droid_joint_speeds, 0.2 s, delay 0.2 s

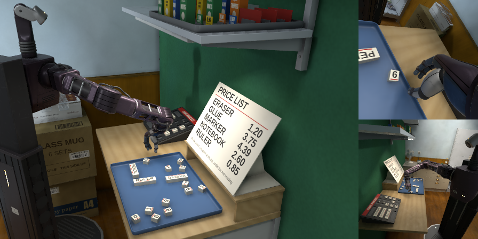R joints 95 107 -122 84 126 -69 -113, 231 -502 61, 3 -9 -100, 27 96 -8, 30, tips 13 18 105, 20 60 105, 5 61 105, -8 34 55, -17 33 50. Torso joints 695. Base. Camera -800 -1221 758, 80 45 -40, 49 -87 1

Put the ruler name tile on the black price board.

[0.05, 0.44, -0.10, -0.59, 0.28, -0.24, -0.20, 0.62, 0.000, 0.000, 0.000, 0.000, 0.000, 0.000, 0.000, 0.000, 0.000, 0.000, 0.000, 0.000, 0.000, 0.000, 0.000, 0.000, 0.000, 0.000, 0.00]
